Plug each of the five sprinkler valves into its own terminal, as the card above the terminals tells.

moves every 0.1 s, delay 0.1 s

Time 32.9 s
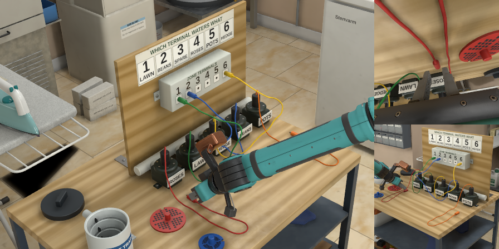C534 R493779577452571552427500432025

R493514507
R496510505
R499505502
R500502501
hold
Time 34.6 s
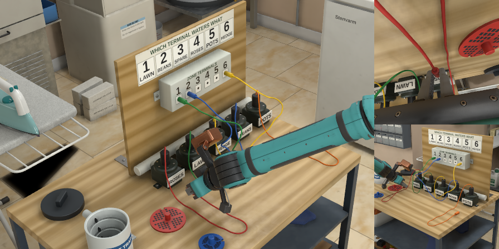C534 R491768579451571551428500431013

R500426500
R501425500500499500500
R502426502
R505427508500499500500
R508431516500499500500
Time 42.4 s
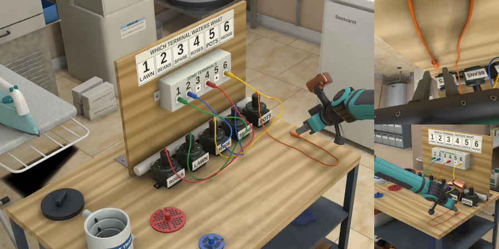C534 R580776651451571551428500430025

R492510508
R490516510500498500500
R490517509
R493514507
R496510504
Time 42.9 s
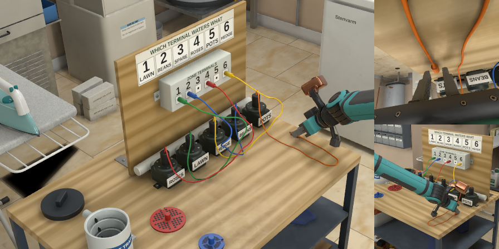C534 R577783655450571550430500429025

R498505502
hold
hold
hold
R500498499500500501475
hold
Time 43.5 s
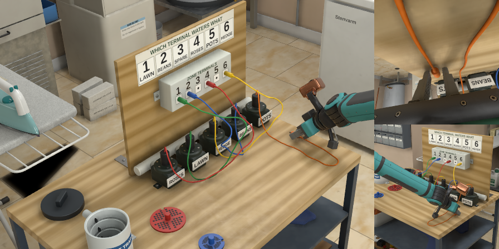C534 R576784656450571550430500429025

hold
R501499499
hold
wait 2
R504488494
R508475488
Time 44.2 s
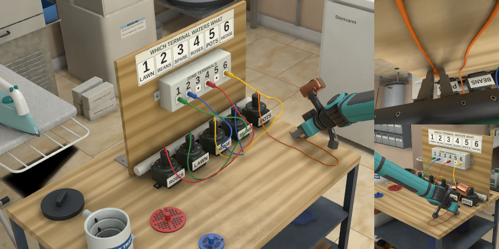C534 R577783655449571550430500429013

R508457482
R506444478
R499436477
R494433477500499500500
R489432478
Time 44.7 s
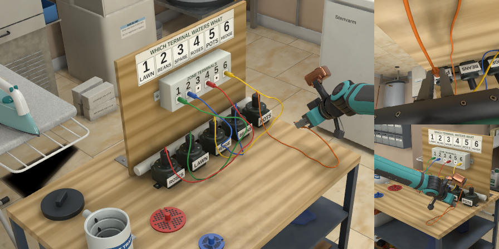C534 R578762647450571550430500429013

R486432479
R482433480
R478434482
R470438485501499500500
R461443489
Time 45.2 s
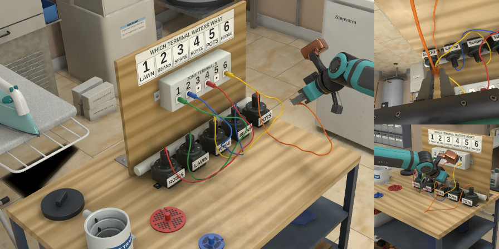C534 R571737640450571549430500429013

R450455495
R441468501500499501500
R435483507
R433495512
R433503516
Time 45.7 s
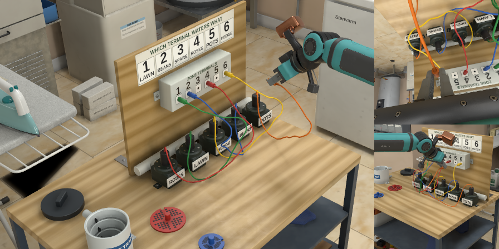C534 R546722641450571549431501428013

R435508519
R442511522
R452514522
R465513520
R476511516
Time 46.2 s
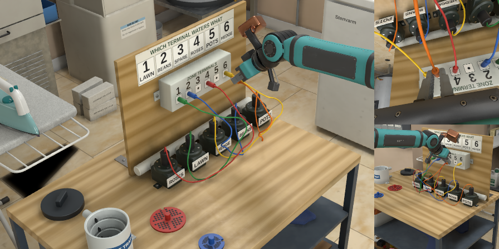C534 R523728651449571549431500428013

R487506510
hold
hold
hold
R498499502
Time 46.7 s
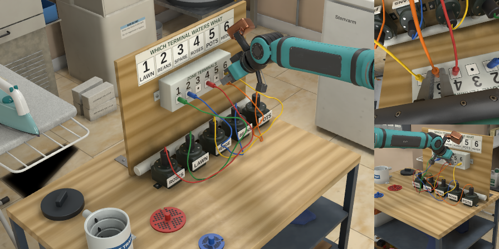C534 R519729653449570549431500428013

R496499505
R494499507
R494499507
R493498506
R493498506
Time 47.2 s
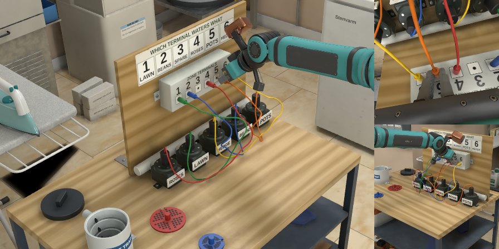C534 R517730656449571549431500428013

R492498507
R491498508
R492499507
hold
hold
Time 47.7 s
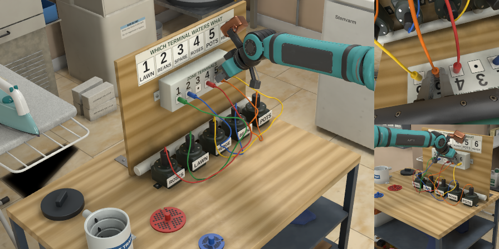C534 R515729658450572548431500428013

hold
R499499501
R502499499
R502499498
hold
hold
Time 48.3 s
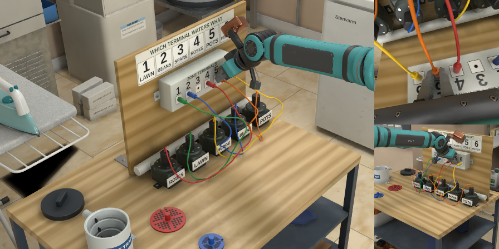C534 R515730658449570549431500428013

R502498498500500500512
hold
hold
R501499499
R501498498
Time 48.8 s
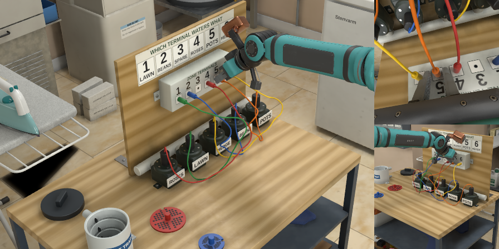C534 R516729657449571549431500428025

R507494493
R514487487500500500506
R524479478
R531474471500500500523
R536471467
R537471466500500500517
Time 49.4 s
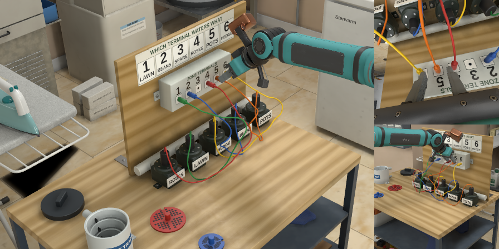C534 R525722649449571549431500428054

R534473469
R530477473500500500508
R523481479
R517485484
R511491490
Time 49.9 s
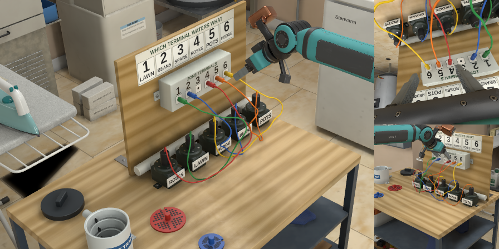C534 R535713639449570549431500428077

hold
hold
hold
hold
hold
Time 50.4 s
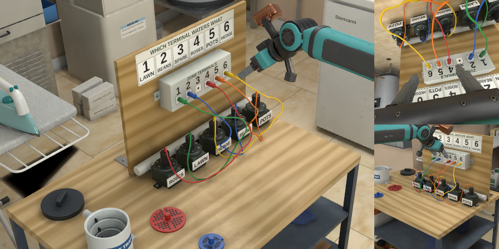C534 R537712637449571549431500428077

hold
hold
hold
hold
hold
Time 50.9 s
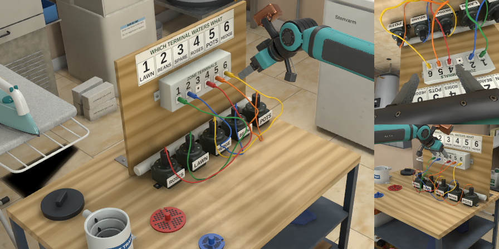C534 R537712637449571549431500428077

done
